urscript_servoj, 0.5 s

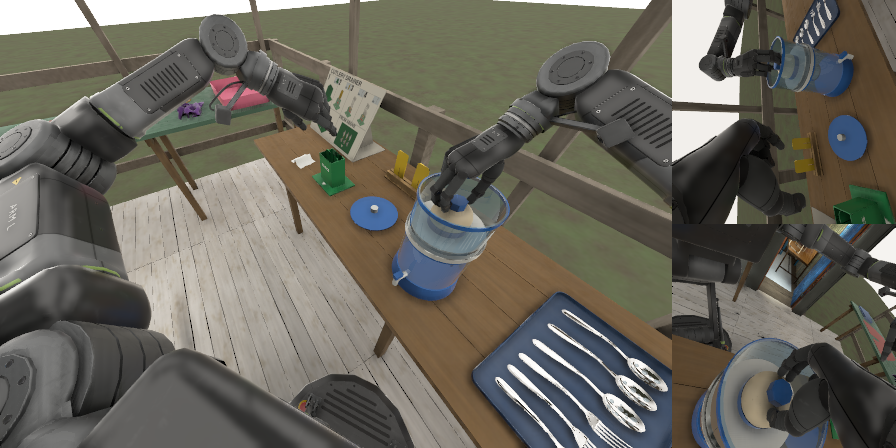R joints 97 20 -77 65 124 -96 -75, 491 -45 268, 0 0 -100, -60 80 0, 44, tips 15 17 124, 24 76 125, 6 77 125, -10 40 66, -22 39 59. L joints 106 65 -83 91 118 -62 -80, 550 288 331, 60 -3 -80, 4 100 0, 45, tips 15 -6 125, 15 -87 126, 6 -44 74, -10 -41 65, -22 -39 60. Torso joints 268. Base. Head 24 45. Camera 98 35 575, 60 29 -75, 40 -91 -2
servoj([1.6961, 0.3436, -1.3424, 1.1299, 2.1576, -1.6825, -1.3055]) # right
rq_move(138) # right
set_thumb([0.015, 0.017, 0.124]) # right
set_index([0.024, 0.076, 0.125]) # right
set_middle([0.006, 0.077, 0.125]) # right
set_ring([-0.010, 0.040, 0.066]) # right
set_little([-0.022, 0.039, 0.059]) # right
servoj([1.8461, 1.1278, -1.4478, 1.5847, 2.0679, -1.0880, -1.3966]) # left
rq_move(137) # left
set_thumb([0.015, -0.006, 0.125]) # left
set_index([0.015, -0.087, 0.126]) # left
set_middle([0.006, -0.044, 0.074]) # left
set_ring([-0.010, -0.041, 0.065]) # left
set_little([-0.022, -0.039, 0.060]) # left
set_torso([0.268])
set_base([0.000, 0.000, 0.0000])
set_head([0.4173, 0.7857])

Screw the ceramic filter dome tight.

rq_move(209) # right
set_thumb([0.016, 0.028, 0.123]) # right
set_index([0.024, 0.068, 0.125]) # right
set_middle([0.006, 0.070, 0.124]) # right
set_ring([-0.010, 0.040, 0.065]) # right
set_little([-0.021, 0.039, 0.059]) # right
servoj([1.8460, 1.1267, -1.4480, 1.5840, 2.0674, -1.0879, -1.3960]) # left
set_index([0.015, -0.088, 0.126]) # left
set_base([0.000, 0.000, 0.0004])
